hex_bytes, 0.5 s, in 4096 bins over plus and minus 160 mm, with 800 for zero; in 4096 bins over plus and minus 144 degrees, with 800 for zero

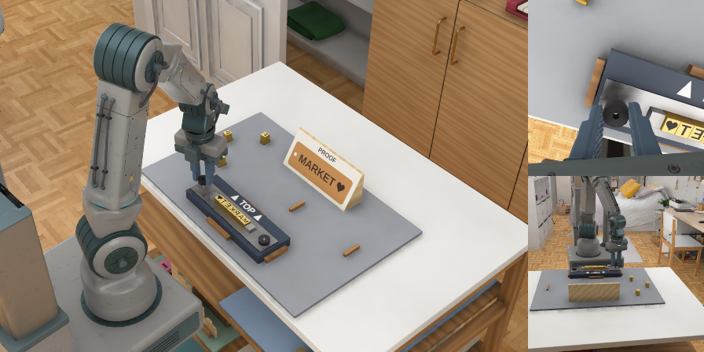R -138 1148 1304, 0 100 0, 89 0 -46, 24. Camera 1218, 0 66 75, 100 0 0

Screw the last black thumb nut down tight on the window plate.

7F57FB83D7FF8017FBFFF
